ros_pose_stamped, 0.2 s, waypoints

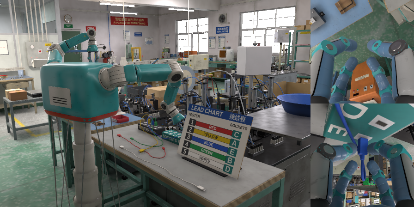R 478 -425 87, 15 -59 -80, 84 -35 42, 25, tips 0 -19 123, 19 0 123, 0 19 123, -19 0 123. L 426 356 510, 0 -1 -100, 1 -100 1, 24, tips 0 19 123, 19 0 123, 0 -19 123, -19 0 123. Base. Camera -963 -1273 628, 78 59 -21, 60 -80 -2
right_pose: {position: {x: 0.4781, y: -0.4248, z: 0.0872}, orientation: {x: 0.817, y: 0.480, z: -0.088, w: 0.308}}
right_gripper: {position: 0.0245}
right_thumb: {thumb_x: 0.0000, thumb_y: -0.0191, thumb_z: 0.1235}
right_index: {index_x: 0.0186, index_y: 0.0000, index_z: 0.1235}
right_middle: {middle_x: 0.0000, middle_y: 0.0188, middle_z: 0.1230}
right_ring: {ring_x: -0.0194, ring_y: 0.0000, ring_z: 0.1232}
left_pose: {position: {x: 0.4262, y: 0.3563, z: 0.5104}, orientation: {x: 1.000, y: 0.003, z: 0.000, w: 0.005}}
left_gripper: {position: 0.0241}
left_thumb: {thumb_x: 0.0000, thumb_y: 0.0187, thumb_z: 0.1230}
left_index: {index_x: 0.0186, index_y: 0.0000, index_z: 0.1229}
left_middle: {middle_x: 0.0000, middle_y: -0.0187, middle_z: 0.1231}
left_ring: {ring_x: -0.0185, ring_y: 0.0000, ring_z: 0.1229}
base: {forward: 0.0000, left: 0.0000, turn_left: 0.000}

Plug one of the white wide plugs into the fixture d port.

right_pose: {position: {x: 0.4772, y: -0.4201, z: 0.0967}, orientation: {x: 0.817, y: 0.480, z: -0.088, w: 0.308}}
right_gripper: {position: 0.0248}
right_thumb: {thumb_x: 0.0000, thumb_y: -0.0192, thumb_z: 0.1235}
right_index: {index_x: 0.0190, index_y: 0.0000, index_z: 0.1238}
right_middle: {middle_x: 0.0000, middle_y: 0.0189, middle_z: 0.1229}
right_ring: {ring_x: -0.0192, ring_y: 0.0000, ring_z: 0.1231}
left_pose: {position: {x: 0.4263, y: 0.3563, z: 0.5104}, orientation: {x: 1.000, y: 0.003, z: 0.000, w: 0.005}}
left_gripper: {position: 0.0240}
left_thumb: {thumb_x: 0.0000, thumb_y: 0.0185, thumb_z: 0.1233}
left_index: {index_x: 0.0189, index_y: 0.0000, index_z: 0.1230}
left_middle: {middle_x: 0.0000, middle_y: -0.0190, middle_z: 0.1232}
left_ring: {ring_x: -0.0189, ring_y: 0.0000, ring_z: 0.1230}
